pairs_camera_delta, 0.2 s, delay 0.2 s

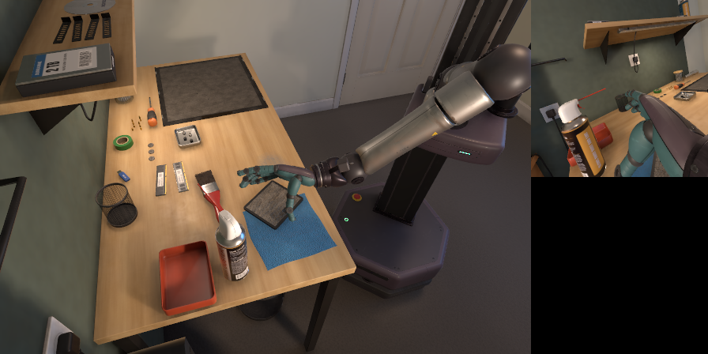R -5 56 787, -66 74 -11, -75 -65 11, 96, tips -4 -33 105, 25 133 108, 4 112 125, -13 111 120, -28 103 103. Camera 1520, 0 -68 -73

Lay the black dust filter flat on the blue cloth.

position x=+10 y=-7 z=+35 rotation rx=+13.7 ry=+12.3 rz=-8.2 thumb thumb_x=-1 thumb_y=+0 thumb_z=+0 index index_x=+0 index_y=+1 index_z=+0 middle middle_x=+0 middle_y=+0 middle_z=+0 ring ring_x=+0 ring_y=+0 ring_z=+0 little little_x=+0 little_y=+3 little_z=-2
